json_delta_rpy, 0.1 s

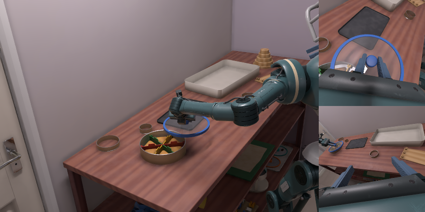R 444 -132 270, 32 83 -45, 91 -40 -9, 110. L 215 592 113, 67 -30 -68, -41 -91 -1, 30. Base. Camera -1124 879 864, 89 -11 -44, -16 -98 -7

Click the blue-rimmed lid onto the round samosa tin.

{"left": {"position": {"x": -10.9, "y": 20.4, "z": -0.3}, "rotation": {"roll": -0.2, "pitch": -0.2, "yaw": 1.2}, "grip": 0.00}}
